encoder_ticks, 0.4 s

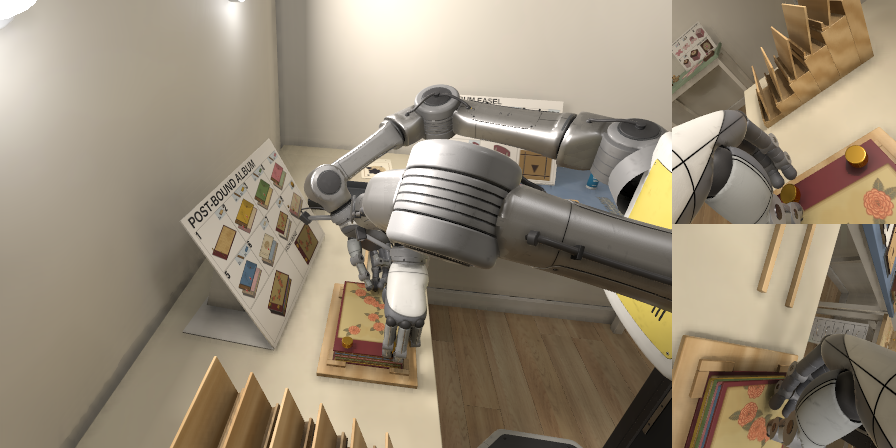R joints 81 49 -98 76 -47 90 -33, 538 -123 865, -28 72 -64, -69 -61 -39, 8, tips 17 38 135, 25 62 135, 7 63 135, -11 44 71. L joints 103 22 -106 90 -77 95 -4, 493 33 863, 0 0 -100, 8 -100 0, 23, tips 15 -31 134, 25 -70 136, 7 -70 135, -11 -44 72. Torso joints 649. Base. Camera 535 551 1411, 11 -85 -52, -99 -15 4
2973,2608,938,2913,1518,3071,1670,8,17,38,135,25,62,135,7,63,135,-11,44,71,3221,2300,839,3072,1173,3127,2001,23,15,-31,134,25,-70,136,7,-70,135,-11,-44,72,649,0,0,2048

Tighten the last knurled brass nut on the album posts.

2971,2606,937,2913,1517,3069,1669,13,16,38,135,28,73,138,7,62,136,-11,44,72,3142,2346,850,2946,1416,3112,2360,23,15,-31,134,25,-71,135,7,-70,135,-11,-44,72,649,0,0,2048
